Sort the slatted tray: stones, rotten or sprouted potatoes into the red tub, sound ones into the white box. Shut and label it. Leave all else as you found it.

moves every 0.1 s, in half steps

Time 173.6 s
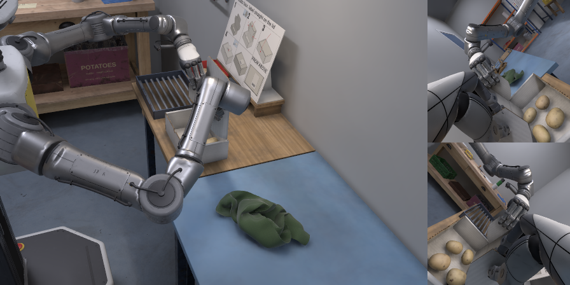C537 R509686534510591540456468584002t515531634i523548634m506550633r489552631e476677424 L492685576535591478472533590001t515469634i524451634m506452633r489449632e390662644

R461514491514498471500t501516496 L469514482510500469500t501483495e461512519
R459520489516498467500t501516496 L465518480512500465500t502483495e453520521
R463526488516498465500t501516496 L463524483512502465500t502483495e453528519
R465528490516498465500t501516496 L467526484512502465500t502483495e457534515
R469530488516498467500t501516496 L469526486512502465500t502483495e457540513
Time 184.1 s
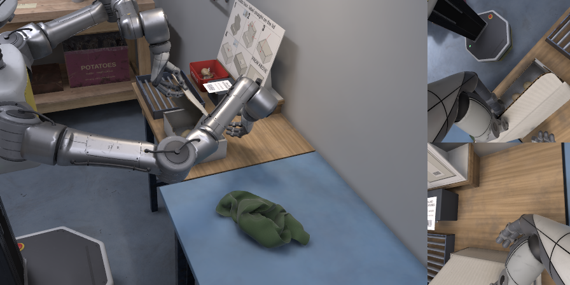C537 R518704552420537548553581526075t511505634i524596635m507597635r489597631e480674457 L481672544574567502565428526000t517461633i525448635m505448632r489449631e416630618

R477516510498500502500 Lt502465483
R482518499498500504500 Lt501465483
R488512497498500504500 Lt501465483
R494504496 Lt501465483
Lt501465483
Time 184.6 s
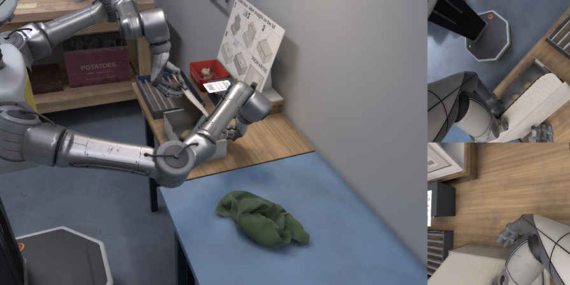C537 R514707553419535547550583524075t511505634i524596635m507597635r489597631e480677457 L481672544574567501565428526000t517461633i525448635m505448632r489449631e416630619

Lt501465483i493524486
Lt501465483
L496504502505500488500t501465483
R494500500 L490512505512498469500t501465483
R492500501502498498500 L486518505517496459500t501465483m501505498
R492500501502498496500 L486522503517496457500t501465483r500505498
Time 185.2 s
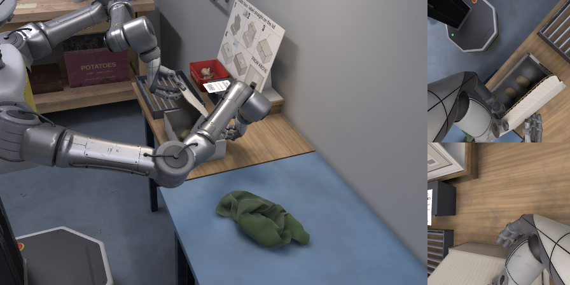C537 R513707553419535547551583525074t511506634i524596635m507597635r489597631e480677457 L479673544587549508547414520000t516463634i525449635m506449632r489451630e415631620

R494502500 L488524499517498457500t501464483m500503499r500504498
L488526499517500459500t501463482i493523487r500502499
L490530499515500461500t501463482
L492532499515500461500t501462482
L494534498517500459500t501463482
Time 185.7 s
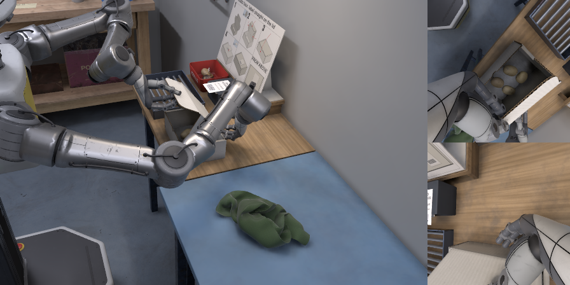C537 R513707553419536547551582525074t511506634i524596635m507597635r489597631e480677456 L477679543598513513513401506000t516463634i525449635m505449632r489451630e418639619

Rt500498499 L498536498517500459500t501463482
L502538500515500461500t501463482
L504542502516500465500t501463482
Rt500498500 L506542502514500467500t501462482
L508542503512498471500t500463482
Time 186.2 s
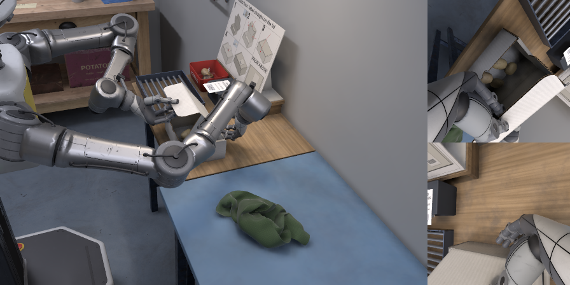C537 R513707553419536547551582525075t511505633i524596635m507597635r489597631e480677457 L477687543597479513480402493000t516463634i525450634m505449632r488449631e423653614

L510540503510498475500t500463482
Rt500499501 L510536503510500477500t500463482r501505498
L508524503507500483500t500464482m500505497
L504512502t500464483r500507497
Lt500465483r500508496
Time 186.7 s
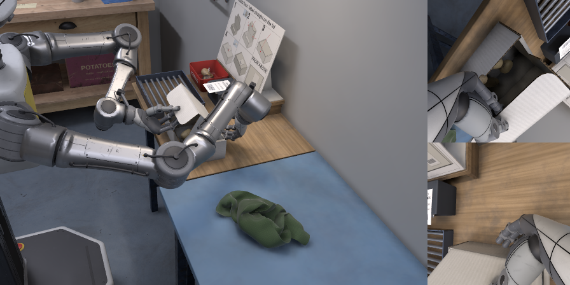C537 R513708553419536547551582525075t511505634i524596635m507597635r489597631e480677456 L478693544593465511466407486000t517462633i525450634m506448633r489447632e424661611

Lt499465483
Lt499466484i493521488
L500506500495500510500t499483494i497511495m500503498r500504498
R496498500502500494500e502494496 L498514500490500525500t500499500i500499500m500499500r499500500
R494498498503500492500 L494518498483500539500t500500499r499499500
R492498499505500490500 L490518497478500554500t500498499r500499500
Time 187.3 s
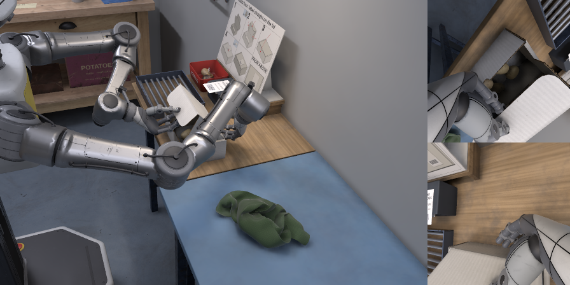C537 R513707553420538547553581526075t511505634i524596635m507597635r489597631e480676454 L478696544597480513481402493003t516467634i526449634m506447633r488446633e423660613

R492500497505500490500 L488516495476500562500t501497499i499499500m500499500r500500499
R492500497505500490500 L490514495474500562500t501496499i500499500m500498500r500500499
R492502497505500490500t500498499 L492512495474500562500t501496499i501492501m500494500r500495500
R490502497505500488500 L498514496474500560500t501496499i500488499m500488500r501491499
R490504497505500486500 L500516498476500558500t500498499i499481499m500483500r501487499
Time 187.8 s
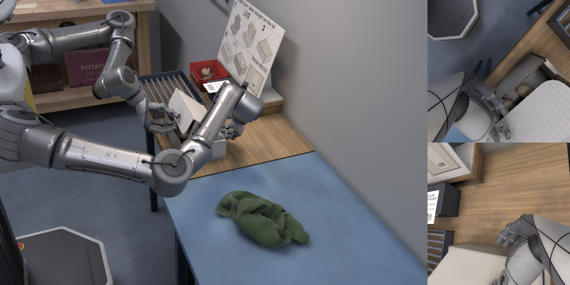C537 R512708552424543549560574529075t511505634i524596635m507597635r489597631e479679449 L474703542593535511534407515018t515473634i526439636m506439634r488439633e418651620

R492502497505500486500 L500514500476500558500i498486498m501489501
R492500497505500486500 L500512500481500543500i499494500m501496501r500493499
R490502497507500485500 L500510500t500502500i500502500
R490504497507498485500 L498512500496500506500
R488504497507498483500t500499501 L498510500t499505501i500501501
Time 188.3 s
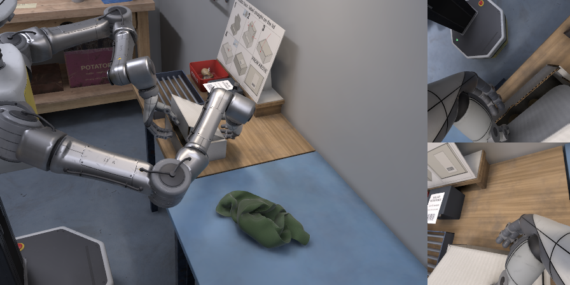C537 R511708551429549551569565533075t511505633i524596635m507597635r489597631e478681443 L474708542578562505559423525025t515469633i525428635m507428635r489428631e417648622

R490504497505500488500t500499501 L498506500t499506502
Lt499508502
Lt498509502
Lt498510502
Lt498511502
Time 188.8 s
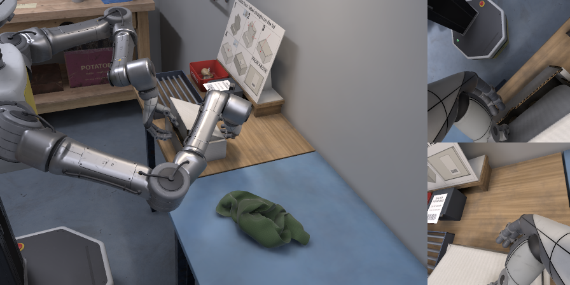C537 R510709551432551552572561534074t511506634i524596635m507597635r489597631e478682441 L473709542578562505559424526025t515469633i525428636m507428635r489428631e417649622

Rt500497500 Lt498512502
Lt498512501
Rt499496499
Lt498511501
hold
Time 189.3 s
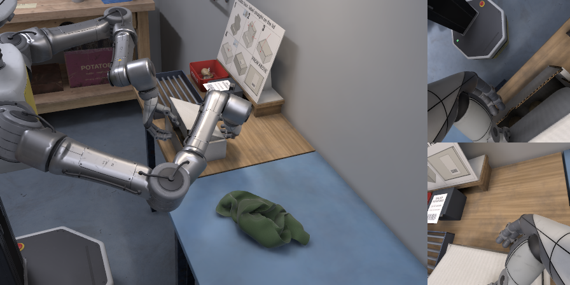C537 R510709551432551552572561534074t511506634i524596635m507597635r489597631e478683441 L473709542578562505559424526029t515473634i525428636m507428635r489428631e417649622

Lt499507501i500502500m500501500
R492504499502502494500t499496500 L502496500t500498501i500503500m500503500r500503500
R492504497503506490500 Lt501496500m500503500
R488506495507504483500 L494494498t501496500
R484508495508502477500 L484490499500502498500t500499499i500503499
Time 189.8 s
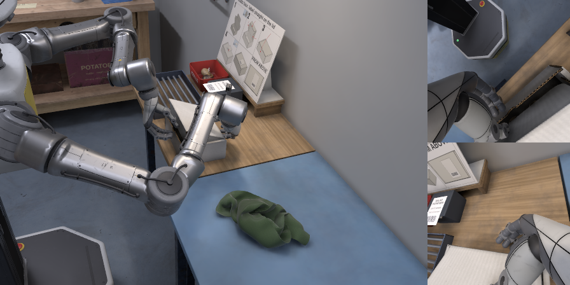C537 R510709551436554555576556533076t511504634i524596635m507597635r489597631e477684438 L473709542578562505559424526019t516466633i525431636m507431635r489431631e417649622

R482510495510500473500 L472484500500504498500t500496499i500505498m500503499
R480514495512500469500 L462480503502504500500t499504502i501500500m500501500
R484512495512500469500t500499500 L464476525506498496500i500498501
R486510495512500471500 L478474556511490489500t499503501
R488508499509500479500t500501500 L488472581517484487500m500499500
